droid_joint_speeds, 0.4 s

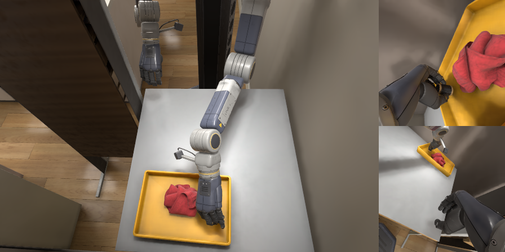R joints -74 -13 40 132 -3 -86 19, 338 -75 116, 0 0 -100, 95 30 0, 24, tips 15 27 124, 21 66 125, 4 66 126, -13 67 121, -28 68 109. L joints 2 44 -5 44 -29 -46 10, 715 288 45, 11 44 -89, -99 -2 -14, 22, tips 15 -27 124, 22 -64 125, 4 -65 125, -12 -58 121, -28 -88 110. Torso joints 619. Base. Camera 845 306 794, -44 -24 -86, -38 92 -6

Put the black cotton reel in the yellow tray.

[0.00, 0.00, 0.00, 0.00, 0.00, 0.00, 0.00, 0.75, 0.000, 0.000, 0.000, 0.000, 0.000, 0.000, 0.000, 0.000, 0.000, 0.000, 0.000, 0.000, 0.000, 0.000, 0.000, 0.00, 0.00, -0.01, -0.07, -0.03, 0.06, 0.05, 0.92, 0.003, -0.001, 0.000, 0.000, 0.000, 0.000, -0.001, 0.003, -0.001, 0.000, 0.000, 0.000, 0.000, 0.000, 0.000, 0.000, 0.000, 0.000, 0.000]
